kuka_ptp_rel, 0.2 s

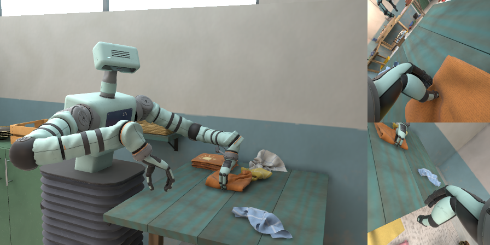R joints 32 80 -14 125 97 -76 40, 460 -278 941, 0 0 -100, 86 50 0, 31, tips 13 17 104, 18 61 105, 4 61 105. L joints 59 46 -42 81 114 -92 -27, 543 172 816, 0 14 -99, 0 99 14, 14, tips 12 -22 105, 18 -50 106, 4 -48 105. Torso joints 201. Base. Camera 945 -1202 1324, -40 90 -16, 91 41 3

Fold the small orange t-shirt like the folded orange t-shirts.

R: GRIP(31.6)
L: PTP_REL {A1 -0.04, A2 0.09, A3 0.05, A4 -0.05, A5 0.08, A6 -0.04, A7 -0.12}
L: GRIP(0.0)
L: SET_index({index_x 0.0, index_y 4.3, index_z 0.2})
L: SET_middle({middle_x 0.0, middle_y 1.7, middle_z 0.8})
